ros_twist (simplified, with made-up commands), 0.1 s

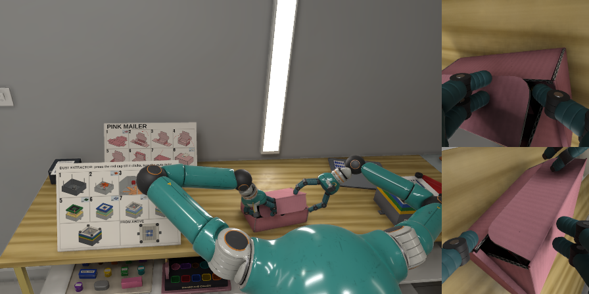R 500 -122 116, 2 74 -67, 36 62 70, 77, tips 0 -47 146, 12 48 146, -12 46 147. L 460 50 95, 28 -46 -85, 20 89 -41, 41, tips 0 26 143, 12 -31 146, -12 -34 146. Base. Camera -565 352 944, 87 -11 -48, -11 -99 3

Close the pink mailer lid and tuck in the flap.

right_twist: {linear: {x: 0.000, y: 0.000, z: 0.000}, angular: {x: 0.00, y: 0.00, z: 0.00}}
right_gripper: {position: 0.077}
right_thumb: {thumb_x: 0.000, thumb_y: 0.000, thumb_z: 0.000}
right_index: {index_x: 0.000, index_y: 0.000, index_z: 0.000}
right_middle: {middle_x: 0.000, middle_y: 0.000, middle_z: 0.000}
left_twist: {linear: {x: 0.017, y: 0.009, z: -0.009}, angular: {x: 0.32, y: 0.24, z: 0.33}}
left_gripper: {position: 0.047}
left_thumb: {thumb_x: 0.000, thumb_y: 0.005, thumb_z: 0.014}
left_index: {index_x: 0.000, index_y: 0.017, index_z: 0.010}
left_middle: {middle_x: 0.000, middle_y: 0.014, middle_z: 0.009}
cmd_vel: {linear: {x: 0.000, y: 0.000}, angular: {z: 0.00}}
